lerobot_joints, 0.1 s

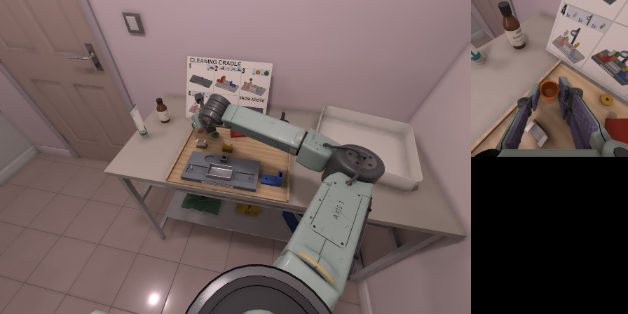R joints 29 84 -89 105 -123 55 41, 802 321 68, 51 50 -70, 70 -72 0, 31. Torso joints 551. Camera 232 21 572, 65 18 -74, 26 -96 0
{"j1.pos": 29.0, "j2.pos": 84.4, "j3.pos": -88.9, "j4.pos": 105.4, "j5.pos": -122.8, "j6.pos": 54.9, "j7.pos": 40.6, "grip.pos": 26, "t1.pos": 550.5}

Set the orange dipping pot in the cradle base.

{"j1.pos": 33.8, "j2.pos": 86.2, "j3.pos": -86.7, "j4.pos": 113.7, "j5.pos": -121.6, "j6.pos": 58.4, "j7.pos": 43.3, "grip.pos": 21, "t1.pos": 550.5}
